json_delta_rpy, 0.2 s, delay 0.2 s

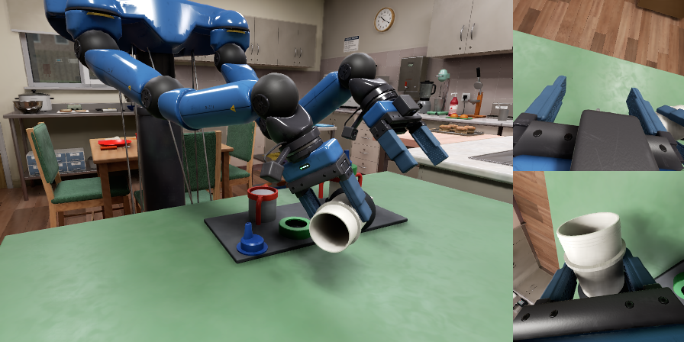R 807 34 126, 39 36 -85, -81 -31 -50, 65. L 834 200 210, 72 2 -70, 3 -100 0, 94. Camera 1127 -340 326, -81 52 -25, 54 84 1

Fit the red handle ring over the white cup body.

{"right": {"position": {"x": -0.5, "y": 0.0, "z": 19.5}, "grip": 0.61}, "left": {"position": {"x": 0.6, "y": 0.1, "z": 19.0}}}
